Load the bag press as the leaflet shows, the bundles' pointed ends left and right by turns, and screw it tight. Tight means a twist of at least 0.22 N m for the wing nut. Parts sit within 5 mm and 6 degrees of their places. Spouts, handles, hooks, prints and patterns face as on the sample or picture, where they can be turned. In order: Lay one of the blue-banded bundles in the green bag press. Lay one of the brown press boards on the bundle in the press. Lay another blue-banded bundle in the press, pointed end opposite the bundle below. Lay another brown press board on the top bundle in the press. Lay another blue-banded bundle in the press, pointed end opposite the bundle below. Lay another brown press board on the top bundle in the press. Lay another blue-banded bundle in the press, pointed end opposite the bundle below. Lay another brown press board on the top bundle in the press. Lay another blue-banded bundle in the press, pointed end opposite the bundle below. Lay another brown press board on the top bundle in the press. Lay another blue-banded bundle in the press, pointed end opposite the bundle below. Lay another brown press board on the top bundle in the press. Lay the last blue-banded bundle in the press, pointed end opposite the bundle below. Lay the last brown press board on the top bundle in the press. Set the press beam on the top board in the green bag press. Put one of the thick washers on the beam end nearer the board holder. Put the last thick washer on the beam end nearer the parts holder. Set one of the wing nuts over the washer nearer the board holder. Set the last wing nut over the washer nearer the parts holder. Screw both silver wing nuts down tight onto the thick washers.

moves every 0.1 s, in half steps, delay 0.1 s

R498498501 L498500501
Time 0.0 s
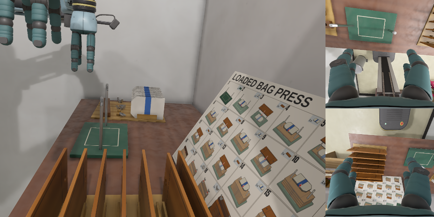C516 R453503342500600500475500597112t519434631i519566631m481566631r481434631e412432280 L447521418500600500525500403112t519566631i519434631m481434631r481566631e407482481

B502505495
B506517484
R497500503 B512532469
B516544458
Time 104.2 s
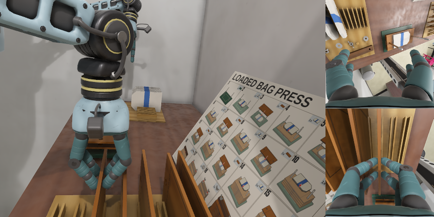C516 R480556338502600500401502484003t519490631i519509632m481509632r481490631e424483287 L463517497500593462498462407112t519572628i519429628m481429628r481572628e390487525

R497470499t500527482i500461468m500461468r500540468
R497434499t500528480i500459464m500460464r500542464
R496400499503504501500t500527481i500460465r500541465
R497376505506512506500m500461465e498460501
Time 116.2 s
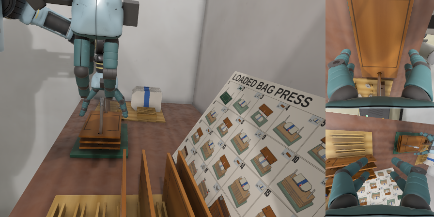C516 R476518346493593537483462591050t519467631i519533631m481533631r481467631e417478283 L457562442501600500401501485112t519569629i519430629m481431629r481569630e416504507

L498498501
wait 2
Rt500488500i500512500m500512500r500488500 L498476501t500488502i500511502m500512502r500487502
Rt500476500i500524500m500524500r500476500 L498448501
Rt500473500i500527500m500527500r500473500 L498410501i500512501r500489501
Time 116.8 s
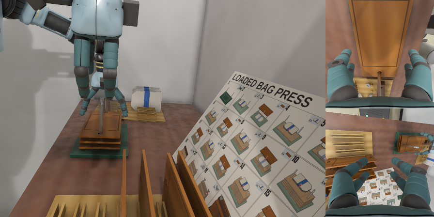C516 R476518346493593537483462591060t519462632i519537631m481537632r481463631e417478283 L457560442501600500401501485112t519564631i519435630m481435630r481564631e416503507

L499382503500498500500t500488500i500513500m500512500r500489500
L500372508500492500500t500488500i500512500m500512500r500490500
L502378518502482499500t500489500i500512500m500511500r500489500
L508410539502470499500t500489500i500512500m500511500r500489500
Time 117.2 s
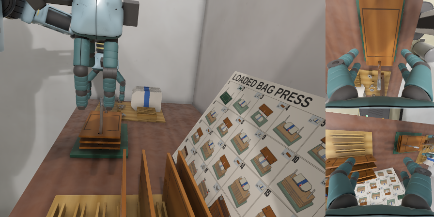C516 R476518346493593537483462591106t519438631i519560631m481560632r481440631e417478283 L457542442501600500402501483083t519549631i519450631m481449631r481551632e418496508

L513446561504458499500t500488500i500512500m500511500r500490500
L520476584504452499500t500489500i500512500m500511500r500489500
L525490599504448499500t500488500i500512500m500511500r500489500
L527496607503448497500t500488500i500512500m500512500r500489500
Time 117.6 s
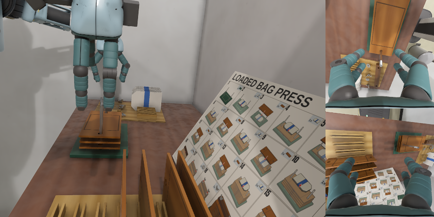C516 R476518346493593537483462591107t519438631i519561631m481561631r481439631e417478283 L459533452502600502408503461057t519536631i519463631m481461631r481539632e413493513

L528498609503446497500t500488500i500512500m500512500r500488500
L528500609505448496500t500488500i500512500m500512500r500488500
L527500607505448496500t500494500i500507500m500512500r500487500
L527500607505448496500t500495500i500506500m500506500r500494500
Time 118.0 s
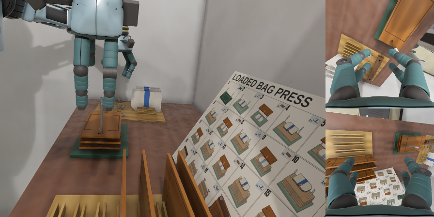C516 R476517346493593537483462591107t519438631i519561631m481561631r481439631e417478283 L464533469502600504423504436030t519522631i519476631m481474631r481526632e406491518

L527500607505448496500i500504500m500506500r500494500
L528502609505448496500t500495499i500507498m500505498r500494498
L528506609505448496500t500499500i500502500m500503500r500497500
L528516609505448496500m500501500r500499500
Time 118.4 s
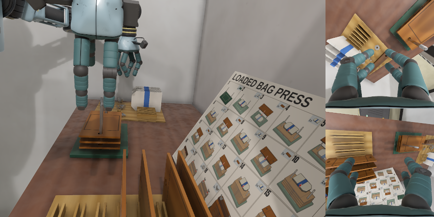C516 R476517346493593537483462591107t519438631i519561631m481561631r481439631e417478283 L469533487502600507445507417019t519517631i519482631m481481631r481518631e402490520

L528528609503446497500r500501500
L527536607503446497500
L526542605505448496500
L524544597505448496500
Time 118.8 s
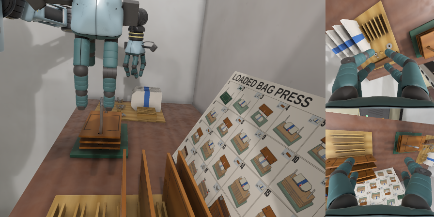C516 R476517346493593537483462591107t519438631i519561631m481561631r481439631e417478283 L474538505501600509472509404021t519518631i519482631m481481631r481519631e400491521

L522544585505448496500
L515544562505450496500
L510542539505456496500
L503536518505470496500
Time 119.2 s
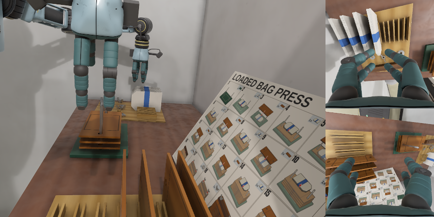C516 R476517346493593537483463591107t519438631i519561631m481561631r481439631e417478283 L478545518499599511501511401021t519518631i519482631m481481631r481519631e402493520

L502526506504482499500
L498516501
hold
hold
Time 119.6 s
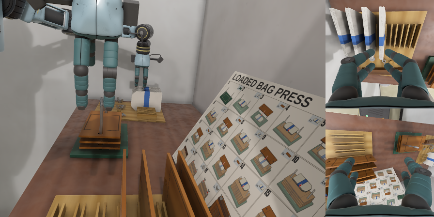C516 R476517346493593537483462591107t519438631i519561631m481561631r481439631e417478283 L478550520498599513512513401021t519518631i519482631m481481631r481519631e403494519

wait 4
L499498498
hold
hold
L497498499
hold
hold
L497508499497500499500
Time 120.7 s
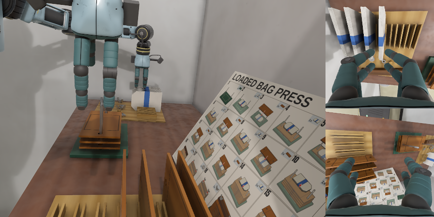C516 R476517346493593537483462591107t519438631i519561631m481561631r481439631e417478283 L478550519498599513512513402021t519518631i519482631m481481631r481519631e403494519

L498522501
L498540501
L498552501497500499500
L500548500
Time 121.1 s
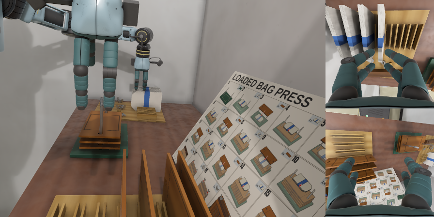C516 R476517346493593537483462591107t519438631i519561631m481561631r481439631e417478283 L478555519499599511512511401021t519518631i519482631m481481631r481519631e403495519

L498540501
hold
L497510499
hold
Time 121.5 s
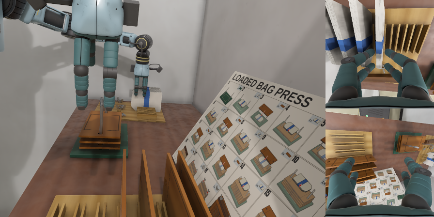C516 R476517346493593537483462591107t519438631i519561631m481561631r481439631e417478283 L478560519499599511512511401021t519518631i519482631m481481631r481519631e403497518

L497500499
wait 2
L499498503t500494500i500505500m500505500r500495500
hold
L499498503t500494500i500505500m500505500
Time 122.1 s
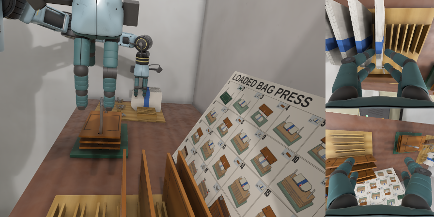C516 R476517346493593537483462591107t519438631i519561631m481561631r481439631e417478283 L478560520499599511512511401014t519514631i519484631m481484631r481516631e403497518

Lt500494500i500506500m500505500r500495500
Lt500494500i500505500m500505500r500495500
Lt500499500i500501500m500505500
R499498511 Lt500493497i500510496m500509497r500492497
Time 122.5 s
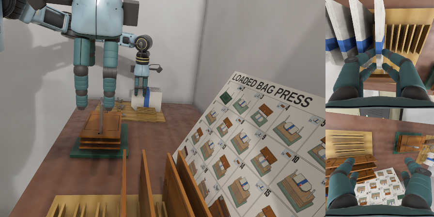C516 R476517346493593537483462591107t519438631i519561631m481561631r481439631e417478283 L478560520499599511512511401009t519511632i519486632m481488632r481512631e403497518

R501498525e516490512 Lt500481490i500529484m500526485r500475486
R507498555 L498492501t500471481i500542469m500539470r500461471
R511498582 L498476501t500469478i500544463m500542464r500458465
R513496603 L498442501i500544464m500541466r500459466e499478504
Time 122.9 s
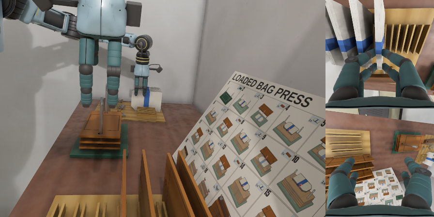C516 R477517353493593537483463591107t519438631i519561631m481561631r481439631e421476286 L478559520499599511512511401004t519508630i519488631m481490631r481511630e403497519

R514498613 L497410499498500501500t500471480e500466506
R513496617 L497382490489500499500
R514498619 L494370481476500497500
R514496619 L491370457465500494500
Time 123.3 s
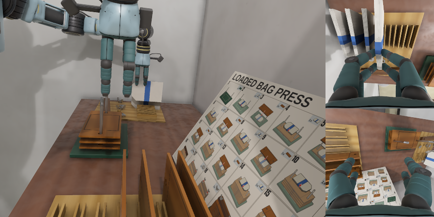C516 R480517372492593536483463591107t519438631i519561631m481561631r481439631e432474296 L478543519500600506512506401004t519508630i519488631m481490631r481510630e402491520

R514496619e560488584 L489380430456498493500
R516496619e555486588 L486410400451498492500
R516496619 L483444378448498493500
R516498619 L482474361448498493500
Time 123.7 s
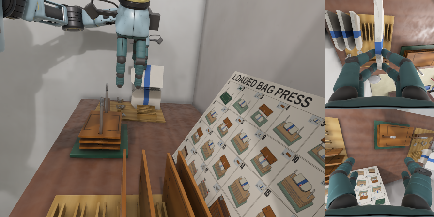C516 R483516391492593536483463591107t519438631i519561631m481561631r481439631e441472310 L477527505504598481512481403004t519508630i519488631m481490631r481510630e399488522

R516498619 L480490355446498494500
R514498619 L481496353446498494500
R515496617e526494611 L480498353445498492500
R514496611e517494608 L480500353445498492500
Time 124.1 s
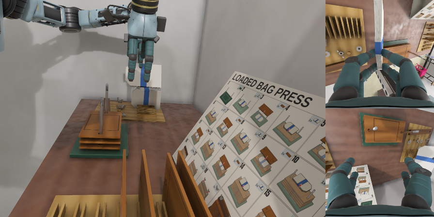C516 R486516411492593536483463591107t519438631i519561631m481561631r481439631e447472327 L474526481508589455512454412004t519508630i519488631m481490631r481510630e396490523

R512496599 L479500352445498492500
R508498573 L479500352445498492500
R506500546 L481500351445498492500
R501512525 L481500359445498492500
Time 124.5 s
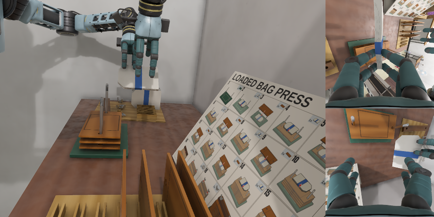C516 R488516425492593536483463591107t519438631i519561631m481561631r481439631e449471341 L472526458512572431510430429004t519508630i519488631m481490631r481510630e394495523

R497526518 L483502371448498493500t499472481i500544463
R493548519 L485502398451498492500
R493562523 L488502426456496493500
R492560521 L493502456469496495500
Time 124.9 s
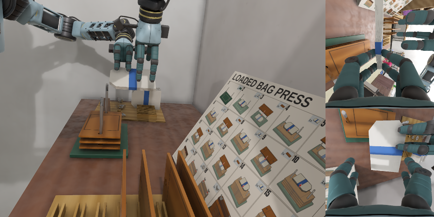C516 R488523428493593537483463591107t519438631i519561631m481561631r481439631e449475344 L469526440515550415507414450004t518508630i519488631m481490631r481510630e393500522

R493546517
R496526508
R496512501
R497504499
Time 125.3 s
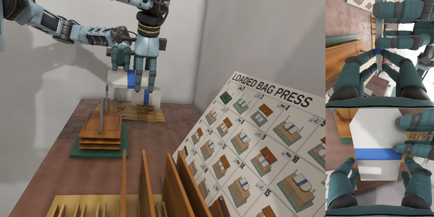C516 R487529431493593537483463591107t519438631i519561631m481561631r481439631e449478345 L469526437517544412507410457004t518508630i519488631m481490631r481510630e392502522

hold
hold
hold
R497500497499502498500t500511500i500489500m500489500r500511500
hold
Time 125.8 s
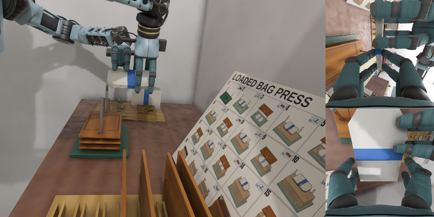C516 R487529431493593537483463591103t519440632i519560631m481559632r481440631e449478345 L469526437517544412507410457004t518508630i519488631m481490631r481510630e392502522

Rt500511500i500489500m500489500r500511500
R497500497t500498500i500500501m500501500r500500501
Rt500501501i500496502m500496502r500505502
hold
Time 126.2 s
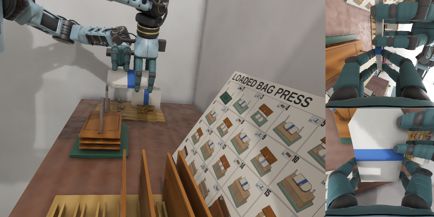C516 R487529430494593536483463591092t519445632i519554632m481554632r481446632e449478345 L469526437517544412507410457004t518508630i519488631m481490631r481510630e392502522

Rt500505501i500492501m500493501r500508501 Lt500472482r500459466
Rt500505500i500493500
hold
Rm500494500
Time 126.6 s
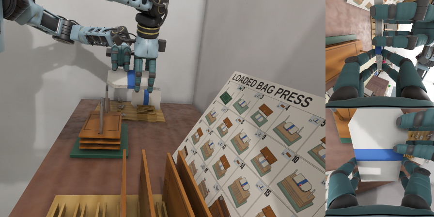C516 R487529430494593536483463591089t519447632i519552632m481552632r481447632e449478345 L469526437517544412507410457004t519508630i519488631m481490631r481510630e392502522

hold
R497498497
Li500544462
hold
hold
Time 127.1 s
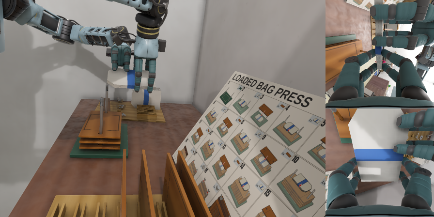C516 R487529430494593536483463591089t519447631i519552632m481552632r481447632e449478345 L469526437517544412507410457004t519508630i519488631m481490631r481510630e392502522

Lt500485492i500527485m500524486r500476486
L497500499t500499500i500500501m500499500r500500501
Lt500502500i500498500m500498500r500502500
Lt500504500i500496500m500496500r500504500
L497500499t500511500i500490499m500491500r500510500
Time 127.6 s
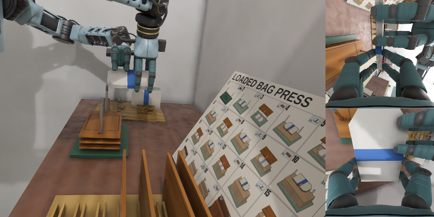C516 R487529430494593536483463591089t519447631i519552632m481552632r481447632e449478345 L469526437517544412507410457009t519511631i519486632m481487631r481513631e392502522

L497502499t500525499i500477498m500477499r500523499
L497502499t500520500i500482499m500480500r500519500
L498502501t500512500i500488500m500487500r500513500
L497498509i500497500
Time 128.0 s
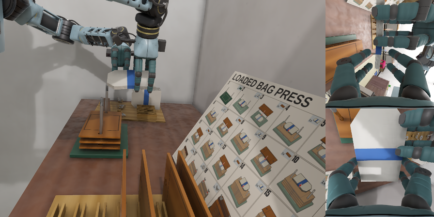C516 R487529430494593536483463591089t519447631i519552632m481552632r481447632e449478345 L469527437517544412507410457048t519532631i519468631m481469631r481531631e392502522

L494490521r500501500
R495498497500502500500 L488480543502502499500e483474512
R491498497498508501500 L486472563506502500500
R484498495495520504500 L486470582520506502500
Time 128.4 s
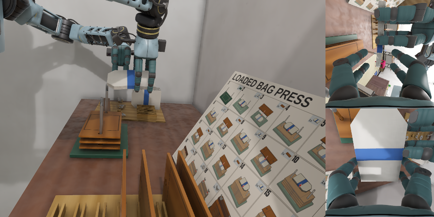C516 R487529430494593536484463592089t519447631i519552632m481552632r481447632e449477345 L468525442516544412507410457050t519533631i519467631m481467631r481533631e389498523

R476498491493534504500e498478488 L487474594532508503500
R470498491492542507500 L488478609544512505500
R465498490490548507500 L489480621550512505500
R464498490488550510500 L487480628552514505500
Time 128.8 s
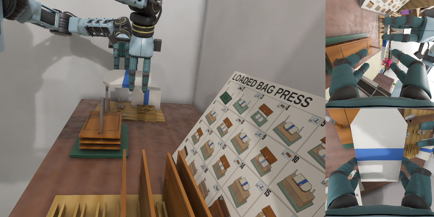C516 R483529430498594534501466594089t519447631i519552632m481552632r481447632e449474342 L466522458512558420506419442050t519533631i519467631m481467631r481533631e387493525

R464498490488550510500 L489480631552514505500
R464498490490550507500 L487482632552514505500
R464498490490550507500 L488482629554514506500
R464498490490552507500e495472506 L489484619552512507500
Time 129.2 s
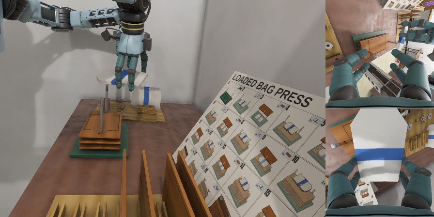C516 R478529428502596527529473592089t519447631i519552632m481552632r481447632e449470341 L465519480505579438502438421050t519533631i519467631m481467631r481533631e388489526

R464498490488552510500e495472510 L490484602550512505500
R464498490488550508500 L492488569537508503500
R464498490488550508500 L494492540524506503500
R464498490490550507500
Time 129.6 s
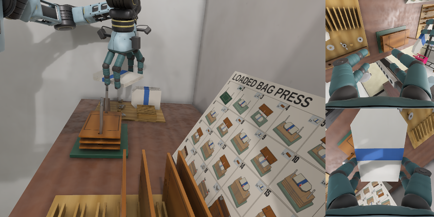C516 R472529427505598520556480581089t519447631i519552632m481552632r481447632e448465343 L463517496500591459499459409050t519533631i519467631m481467631r481533631e390488525

R464500490490550509500 L497498505
R465506490490550509500
R464516490488550508500e496490520 L499500498502500499500
R464538490488552508500e497496524
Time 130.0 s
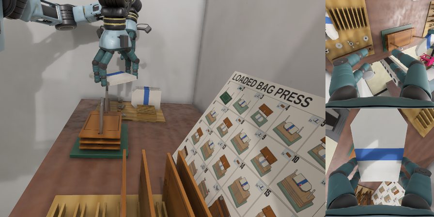C516 R467530426505599513577488563089t519447631i519552632m481552632r481447632e447463345 L463517497499592462498462408050t519533631i519467631m481467631r481533631e390488525

R464562492488552508500e500510527
R468586491490550507500e503524530 L497498497
R472600492490550507500e504534534
R479604494490548507500
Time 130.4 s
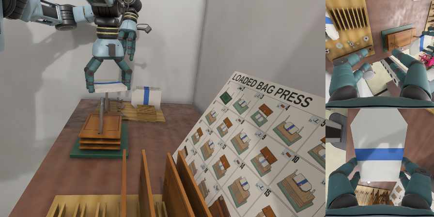C516 R462540425503600505592495539089t519447631i519552632m481552632r481447632e447466349 L463518497499593462498462407050t519533631i519467631m481467631r481533631e390488525

R486600494492544507500
R491580497495530504500
R495558497497516503500
R497532497
